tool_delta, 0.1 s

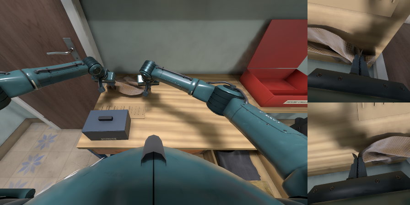R -32 433 512, -5 86 51, -100 0 -8, 2. L -260 434 531, 4 87 48, -100 0 9, 2. Base. Head 0 49. Camera 1297, 0 75 66, 100 0 0

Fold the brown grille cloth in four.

R497485488501501502498 L499490486499500497498 B500500500
